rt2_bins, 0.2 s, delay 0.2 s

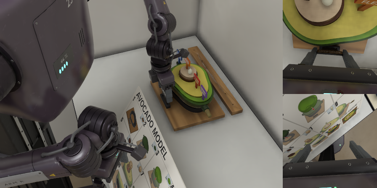R 214 -57 198, 9 0 -100, 0 -100 0, 110. L 222 390 74, 8 6 -99, 59 -81 0, 71. Base. Camera 447 -454 955, -25 66 -71, 95 31 -5

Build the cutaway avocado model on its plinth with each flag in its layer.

0 128 128 128 128 128 128 0 128 128 124 128 128 128 113 128 128 128
